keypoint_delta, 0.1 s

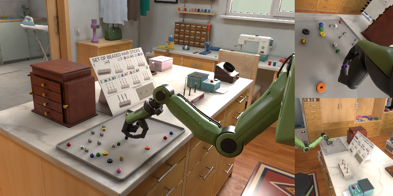R -30 528 916, 1 100 0, -98 1 21, 1, tips 18 34 106, 19 57 107, 6 44 70, -10 40 62. Base. Camera 551, 1 36 93, 100 -4 0

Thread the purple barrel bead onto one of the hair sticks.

R504471534511499497521501498t500502499i500496499m500500497r500500497 B500500500
